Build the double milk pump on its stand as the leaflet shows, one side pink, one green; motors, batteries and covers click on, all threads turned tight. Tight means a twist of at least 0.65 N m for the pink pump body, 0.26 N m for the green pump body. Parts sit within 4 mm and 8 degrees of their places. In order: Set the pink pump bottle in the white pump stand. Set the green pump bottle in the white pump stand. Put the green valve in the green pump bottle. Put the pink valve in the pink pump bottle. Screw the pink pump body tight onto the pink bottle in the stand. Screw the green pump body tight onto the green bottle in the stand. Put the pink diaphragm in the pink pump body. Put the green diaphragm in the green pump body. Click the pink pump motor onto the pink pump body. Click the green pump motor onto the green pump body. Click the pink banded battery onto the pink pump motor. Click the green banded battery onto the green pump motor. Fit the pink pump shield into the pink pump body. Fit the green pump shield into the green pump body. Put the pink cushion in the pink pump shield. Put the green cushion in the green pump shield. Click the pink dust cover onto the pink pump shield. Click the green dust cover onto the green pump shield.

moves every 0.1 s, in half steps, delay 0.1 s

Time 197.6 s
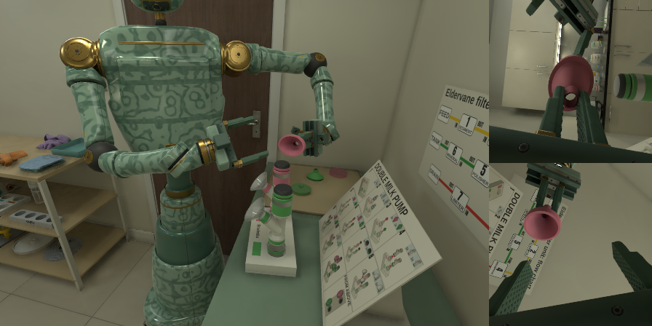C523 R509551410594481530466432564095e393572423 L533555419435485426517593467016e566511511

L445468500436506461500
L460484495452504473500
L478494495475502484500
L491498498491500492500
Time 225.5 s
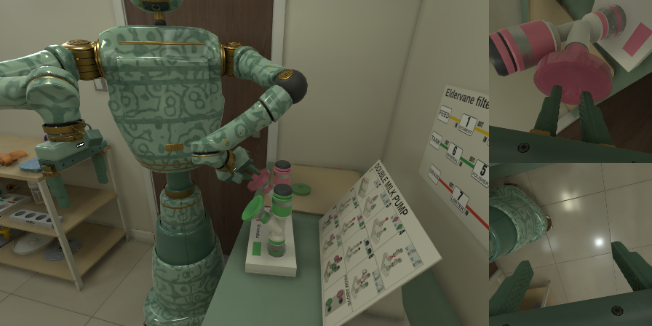C523 R410572371501600501477501403094e341519391 L508593436564559549429570507022e531522429

L516518506
L515518505
L513516503
L508508499
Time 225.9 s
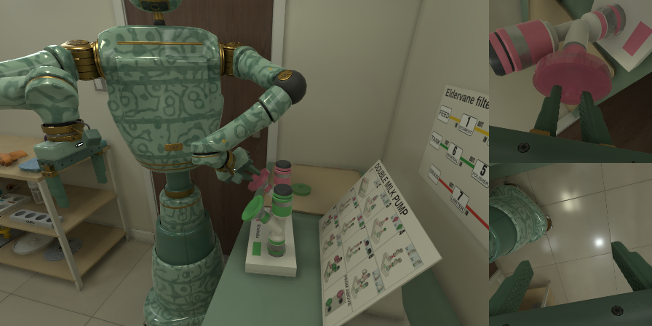C523 R410572371501600501477501403094e341519391 L508594436564559549430571508022e531522429

L504498498499500502500
R503498500 L501498498
hold
hold
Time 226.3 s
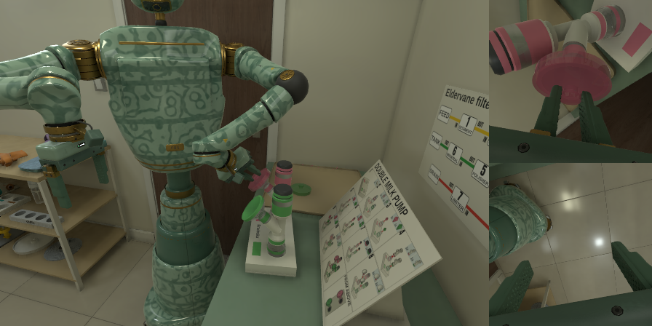C523 R411572371501600501477501403094e341519391 L509593436564559549429570508022e531522429

hold
hold
L502498501500500500520
hold
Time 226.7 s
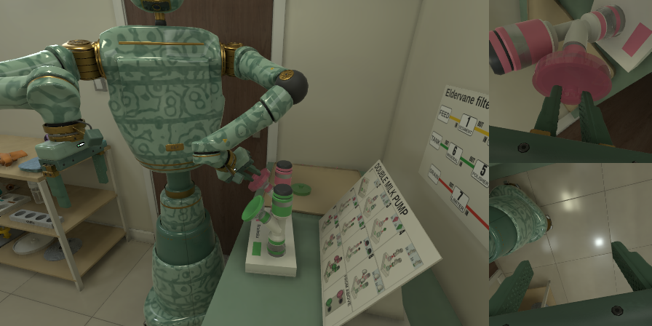C523 R410572371501600501477501403094e341519391 L509593436564559549429570508040e531522429

hold
L499500502
L497500500
L491494495
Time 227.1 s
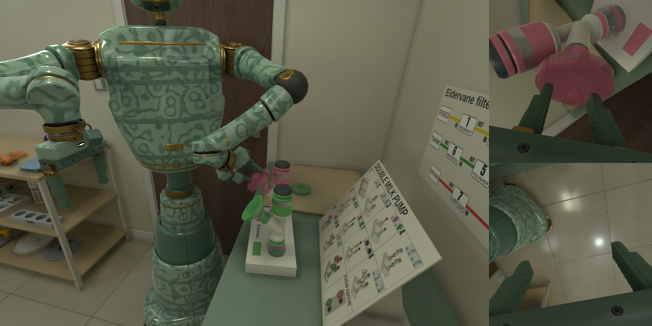C523 R410572371501600501477501403094e341519391 L508593436564559549429570508042e531521429

L484486491
L471478494501496498500
L462476507498488496500
L457494550488468492500
